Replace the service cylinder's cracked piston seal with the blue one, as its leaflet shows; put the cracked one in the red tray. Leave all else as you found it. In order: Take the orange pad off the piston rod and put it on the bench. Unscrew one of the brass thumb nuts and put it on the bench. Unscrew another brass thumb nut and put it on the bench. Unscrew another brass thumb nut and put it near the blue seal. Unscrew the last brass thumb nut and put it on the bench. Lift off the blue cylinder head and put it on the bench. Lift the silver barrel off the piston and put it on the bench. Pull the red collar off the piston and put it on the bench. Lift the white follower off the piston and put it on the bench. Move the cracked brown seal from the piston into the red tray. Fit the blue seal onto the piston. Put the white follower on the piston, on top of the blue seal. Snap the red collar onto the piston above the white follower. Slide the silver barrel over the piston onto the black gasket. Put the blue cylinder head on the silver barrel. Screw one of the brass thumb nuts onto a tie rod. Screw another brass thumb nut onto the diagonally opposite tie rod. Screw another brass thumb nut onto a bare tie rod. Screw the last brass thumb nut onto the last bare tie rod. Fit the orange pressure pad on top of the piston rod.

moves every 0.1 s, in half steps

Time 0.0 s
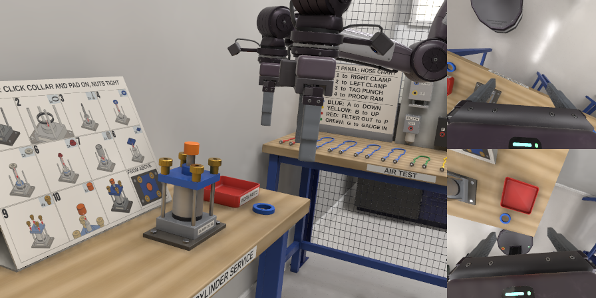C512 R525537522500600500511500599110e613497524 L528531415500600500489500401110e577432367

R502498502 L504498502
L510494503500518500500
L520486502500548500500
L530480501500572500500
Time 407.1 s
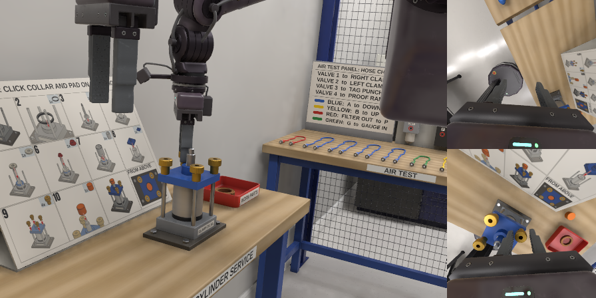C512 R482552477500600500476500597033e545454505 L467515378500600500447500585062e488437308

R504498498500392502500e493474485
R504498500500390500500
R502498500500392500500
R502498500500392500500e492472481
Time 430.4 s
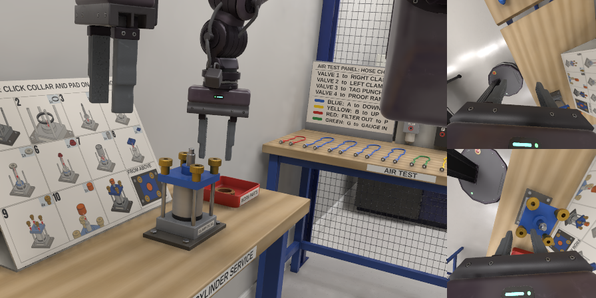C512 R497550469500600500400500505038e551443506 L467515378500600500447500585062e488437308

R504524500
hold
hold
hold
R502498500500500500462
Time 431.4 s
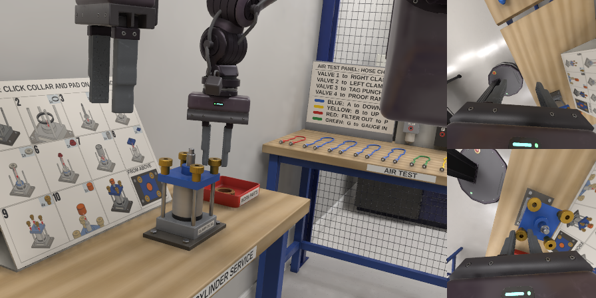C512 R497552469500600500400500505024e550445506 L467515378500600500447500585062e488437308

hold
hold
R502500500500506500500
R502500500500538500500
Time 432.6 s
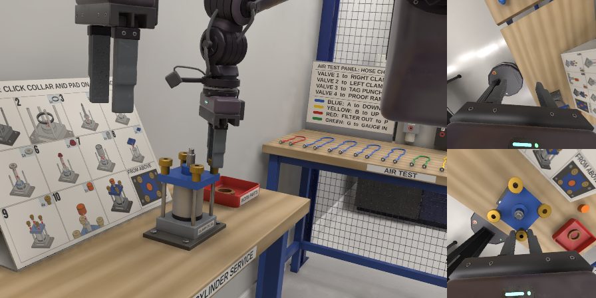C512 R497552469500600500475500597024e551453510 L467515378500600500447500585062e488437308

hold
hold
R502500502500502502516
hold
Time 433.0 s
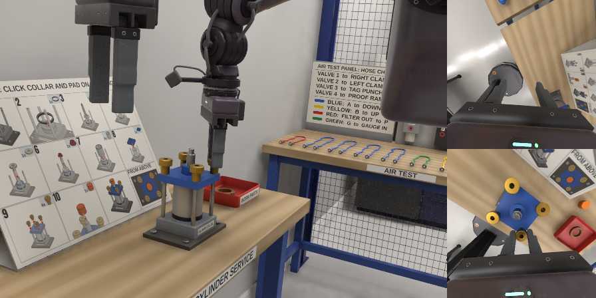C512 R497552469500600500478500598024e552454510 L467515378500600500447500585062e488437308

R502500502500502500500
hold
hold
R504498498
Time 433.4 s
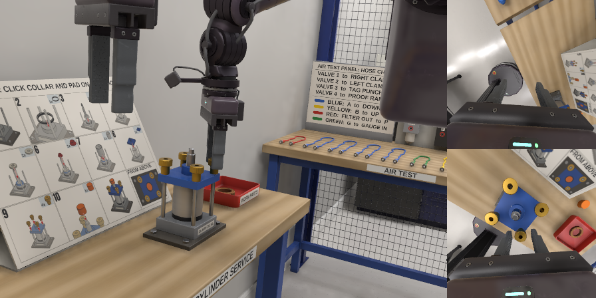C512 R497552469500600500479500598040e552454510 L467515378500600500447500585062e488437308

R504494498e498494498
R504478500e502484498
R501464506e506478499
R491464533500498500500
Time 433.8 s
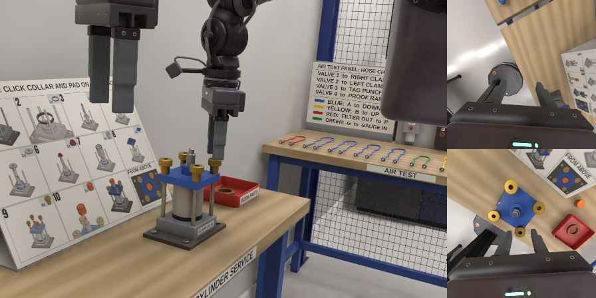C512 R497548469500600500479500598040e553451510 L467515378500600500447500585062e488437308

R478476564
R473502582500496500500
R470526590500496500500
R470538588500496500500
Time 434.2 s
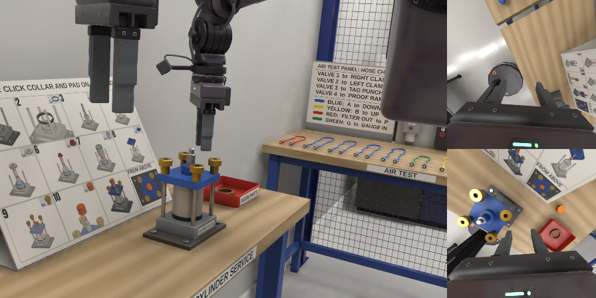C512 R490549488500600499476501597040e555451512 L467515378500600500447500585062e488437308

R470542586
R472546584502496502500e481524492
R472548584500496502500e475526488
R473552580500496502500
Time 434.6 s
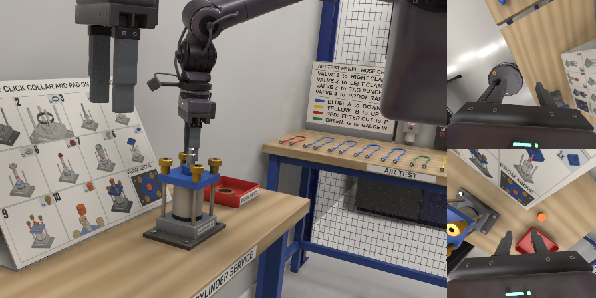C512 R483559507500600499473501596040e552456511 L467515378500600500447500585062e488437308

R473556574502496502500
R479556560502496500500e466560481
R486552545e468556477
R494542526
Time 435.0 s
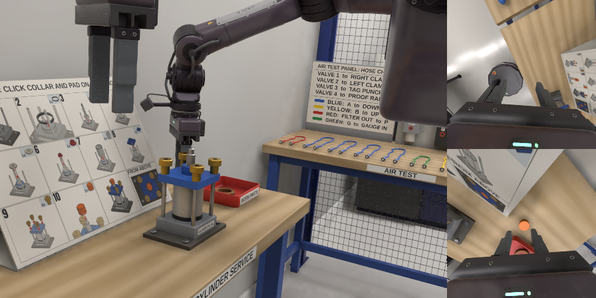C512 R479571519501600499471501596040e545467507 L467515378500600500447500585062e488437308

R497528510502498502500
R502514502
hold
hold
hold
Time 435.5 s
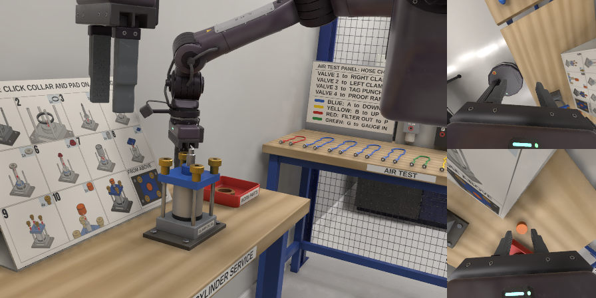C512 R478575520500600500470500595040e544470506 L467515378500600500447500585062e488437308

R504524500
R504548502e487548483
R504548502
R504532500
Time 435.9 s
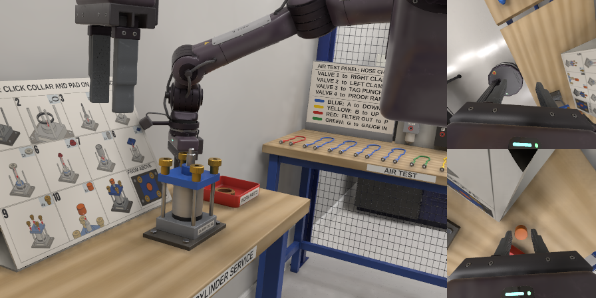C512 R478581521500600500470500596040e543477504 L467515378500600500447500585062e488437308

R504514498
hold
hold
hold
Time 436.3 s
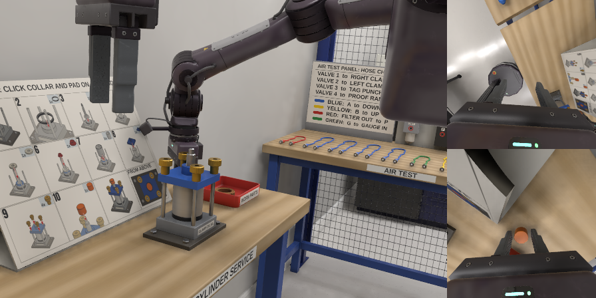C512 R478584521500600500470500595040e543478503 L467515378500600500447500585062e488437308

R502498500500500500460
hold
R504500498
hold
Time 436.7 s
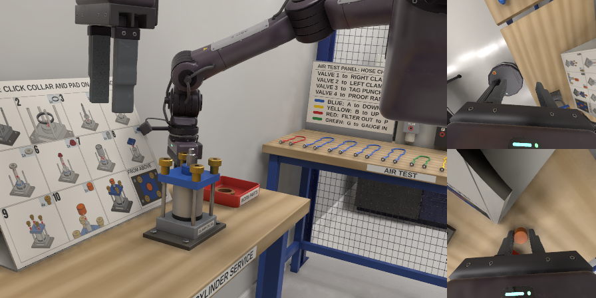C512 R478585521500600500470500595027e542478503 L467515378500600500447500585062e488437308

hold
hold
hold
hold
R504486500
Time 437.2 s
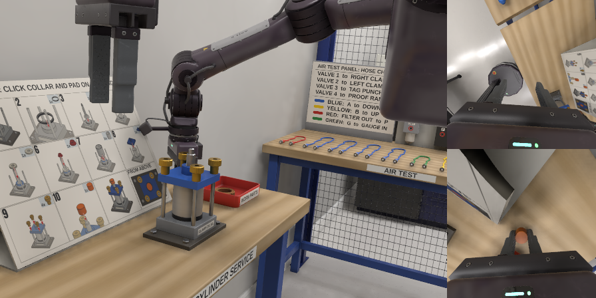C512 R478584521500600500470500595024e542478503 L467515378500600500447500585062e488437308

R504470498
R505440486
R507416470
R510408453
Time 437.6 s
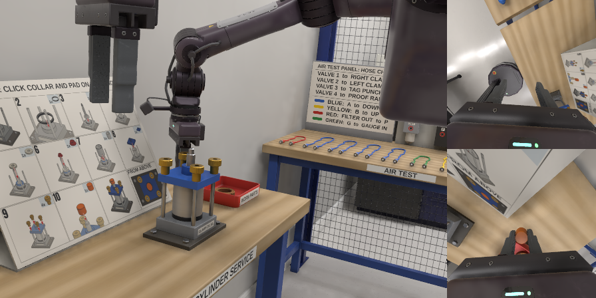C512 R479570517499600501470499596024e546470507 L467515378500600500447500585062e488437308

R514414435
R515422423e513452507
R515428417
R514434413
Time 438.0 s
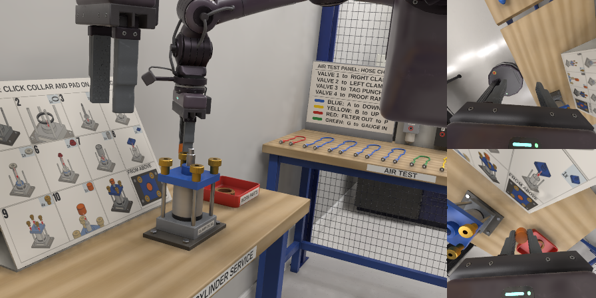C512 R481553499499600501470499595024e551459510 L467515378500600500447500585062e488437308

R514440409e493460487
R517444405e488456481
R517446405498500500500e486450475
R516454407e483456470
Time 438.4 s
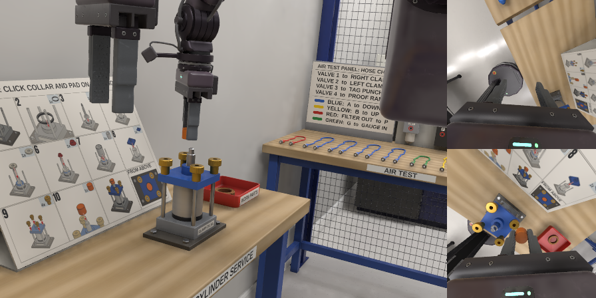C512 R484542481499600500470499596024e550449507 L467515378500600500447500585062e488437308

R516466411e479464468
R512492433e478480472
R508514459
R506522480
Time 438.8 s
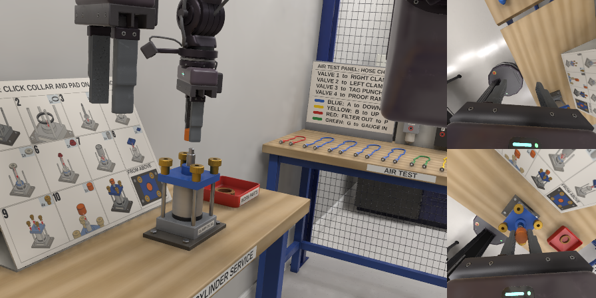C512 R486541465500600500470500596024e546444502 L467515378500600500447500585062e488437308

R504520496
hold
R504502500
hold
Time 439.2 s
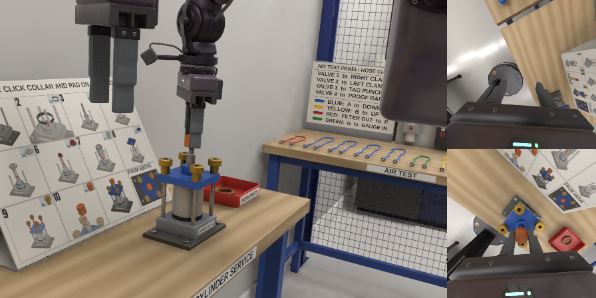C512 R486543465500600500470500596026e546446502 L467515378500600500447500585062e488437308

hold
R502500500
R502504502
R504508502
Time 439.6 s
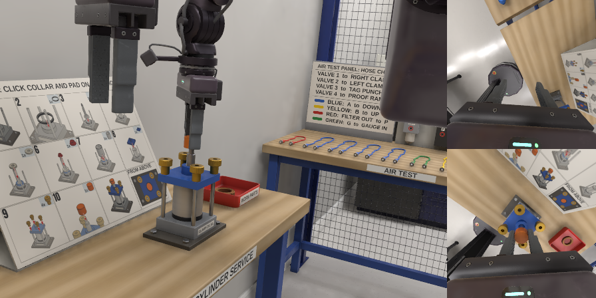C512 R486543465500600500470500596026e545446502 L467515378500600500447500585062e488437308

R504510500
R502508500
hold
hold
hold
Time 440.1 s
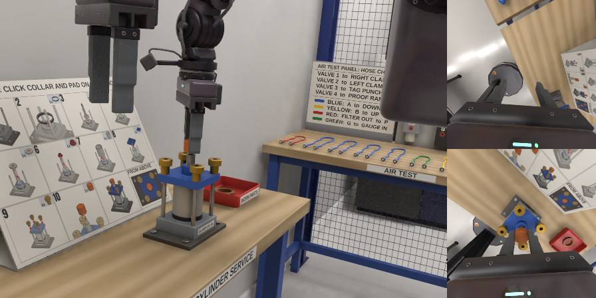C512 R486545465500600500470500596027e545447502 L467515378500600500447500585062e488437308

R504506500
R504512500
R502516502
R502518502
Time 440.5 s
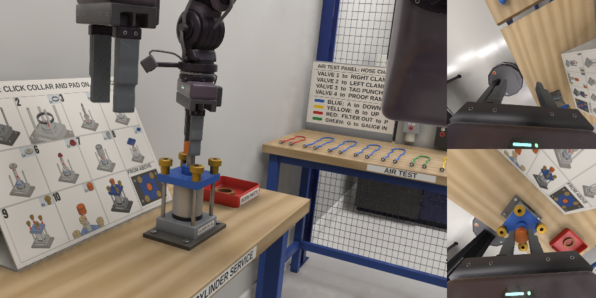C512 R486546465499600500470500596027e545448502 L467515378500600500447500585062e488437308

R502520502
hold
R502510502
R504502500
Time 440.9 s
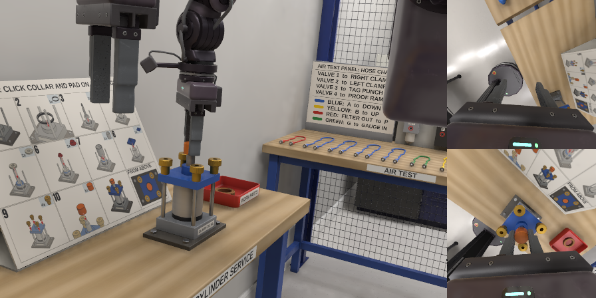C512 R486546465500600500470500596027e544448502 L467515378500600500447500585062e488437308

R504500500
hold
R504500500
hold
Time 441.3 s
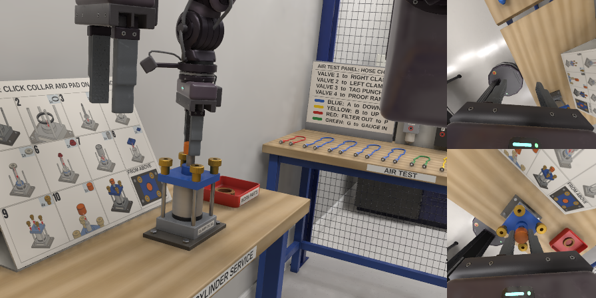C512 R486546465500600500470500596027e545448502 L467515378500600500447500585062e488437308

R502500500500500500533
hold
hold
hold
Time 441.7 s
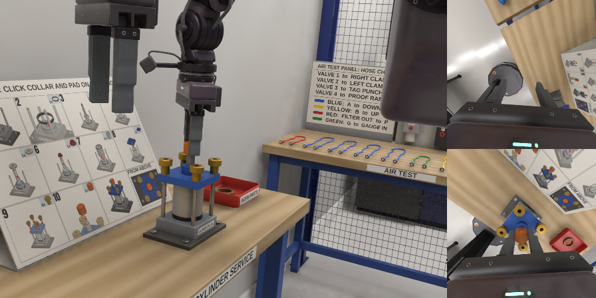C512 R486546465500600500470500596027e544448502 L467515378500600500447500585062e488437308

hold
hold
hold
hold
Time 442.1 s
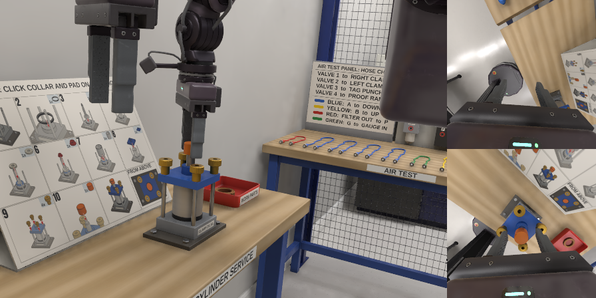C512 R486546465500600500470500596060e544448502 L467515378500600500447500585062e488437308

R504494500
R504474502
R510452505e512472501
R539446516e535466517
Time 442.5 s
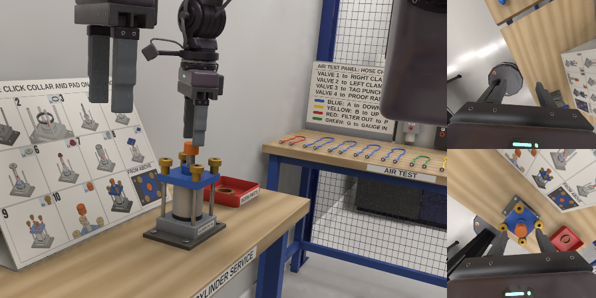C512 R487539466500600500470500595060e546445503 L467515378500600500447500585062e488437308

R572450527
R589458536
R593464540e583468536
R593470538e586468530
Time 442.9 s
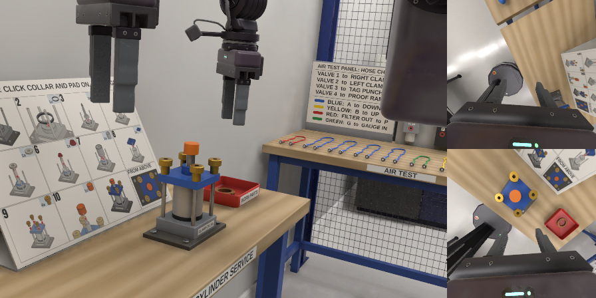C512 R506530474499600500470500596060e563438512 L467515378500600500447500585062e488437308

R591472534e589486532
R582476531e582500527
R568480526e568504520
R550488521e549500510
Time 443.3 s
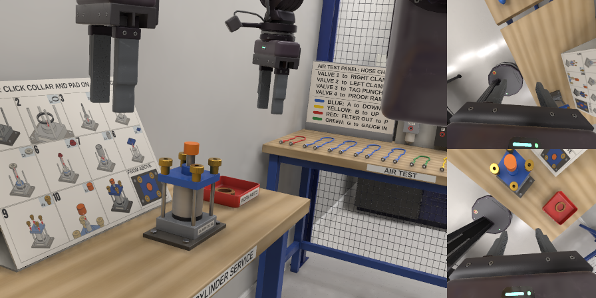C512 R523526480499600500470500596060e582437518 L467515378500600500447500585062e488437308

R531492513e530496503
R516496505e512496499
R506498501e498498500
hold
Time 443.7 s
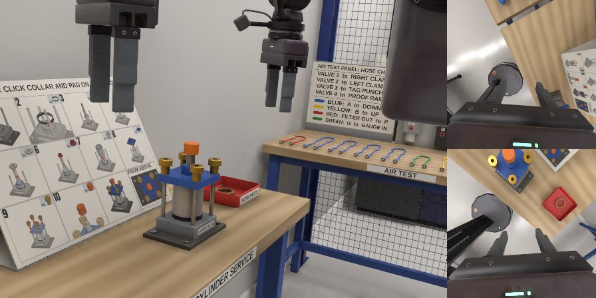C512 R525525481500600500470500596060e587437518 L467515378500600500447500585062e488437308

hold
hold
hold
hold
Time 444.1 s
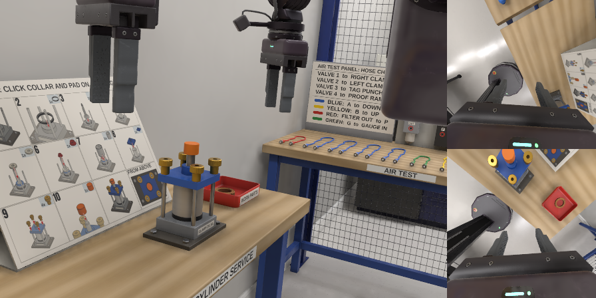C512 R525525481500600500470500596060e587437518 L467515378500600500447500585062e488437308

hold
hold
hold
hold
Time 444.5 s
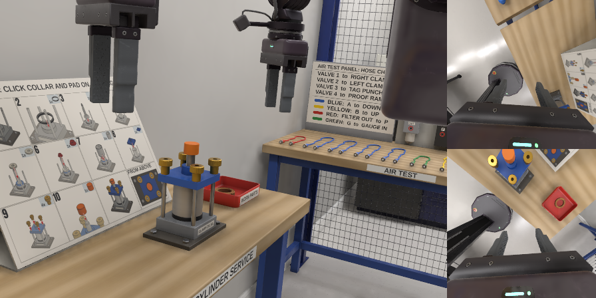C512 R525525481500600500470500596060e587437518 L467515378500600500447500585062e488437308

done
